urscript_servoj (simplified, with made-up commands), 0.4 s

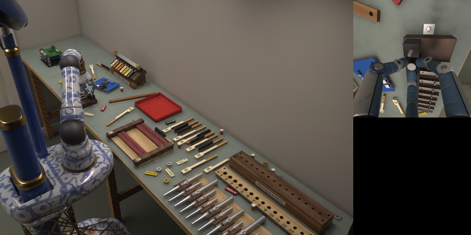R joints -62 49 3 66 -12 59 -80, 362 537 62, 17 4 -98, -85 50 -13, 17, tips 0 -18 146, 15 8 146, -14 7 146. Torso joints 518. Base. Camera -312 -1283 1153, 48 67 -57, 80 -60 -2
servoj([-1.0879, 0.8522, 0.0479, 1.1528, -0.2011, 1.0323, -1.4047])
rq_move(224)
set_thumb([0.000, -0.018, 0.146])
set_index([0.015, 0.008, 0.146])
set_middle([-0.014, 0.007, 0.146])
set_torso([0.518])
set_base([0.000, 0.000, 0.0000])

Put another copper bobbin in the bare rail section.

rq_move(215)
set_thumb([0.000, -0.019, 0.146])
set_index([0.016, 0.010, 0.146])
set_middle([-0.017, 0.010, 0.146])
